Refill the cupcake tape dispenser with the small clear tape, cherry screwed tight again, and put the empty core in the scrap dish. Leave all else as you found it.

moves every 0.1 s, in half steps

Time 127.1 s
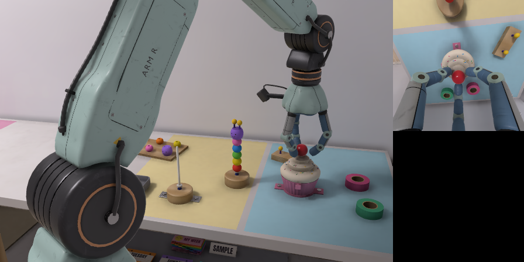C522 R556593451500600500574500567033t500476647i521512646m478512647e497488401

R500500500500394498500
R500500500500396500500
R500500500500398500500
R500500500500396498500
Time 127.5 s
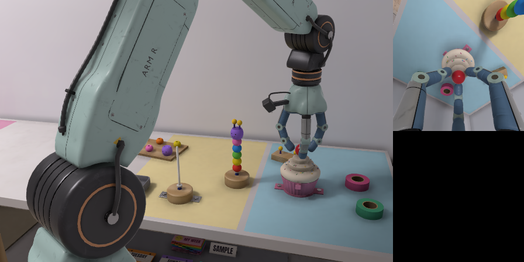C522 R556593451500600501506499600033t500476647i521512646m478512647e497488401

R500500500500398498500
R500500500498398500500
R500500500498396500500
R500500500500396498500
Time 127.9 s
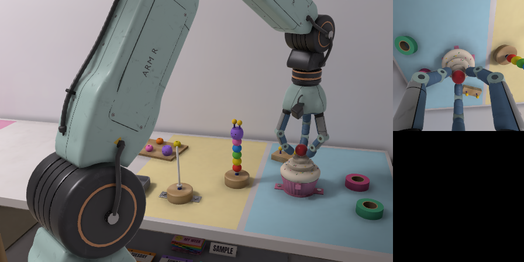C522 R556593451500600500434500575033t500476647i521512646m478512647e497488401

R500500500501396498500
R500500500500396500500
R500500500500396500500
R500500500500398498500
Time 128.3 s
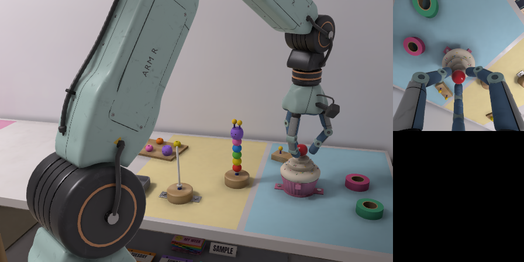C522 R556593451500600500400500507033t500476647i521512646m478512647e497488401

R500500500500400498500
R500500500500416500500
R500500500500438500500
R500500500500466500500
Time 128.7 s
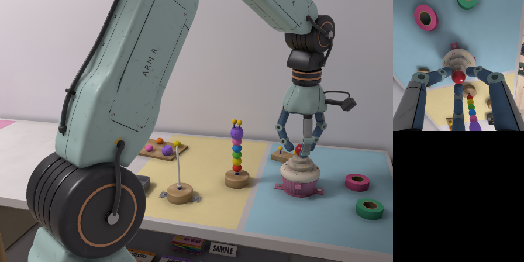C522 R556593451500600500411500453033t500476647i521512646m478512647e497488401

hold
hold
R500500500500502500500t500506499i496497500m505497499
R500500500500508500500
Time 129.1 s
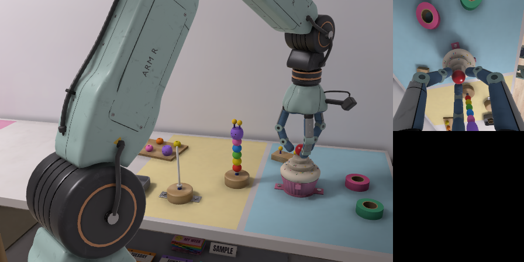C522 R556593451500600500412500453028t500479647i519511646m480511647e497488401

R500500500500522500500t500506500m505497500
R500500500500542500500t500499500i496498500m504498500
R500500498500570500500t500501499i498499499m501499499
R500502498500592500500t500507497i492496496m507495496
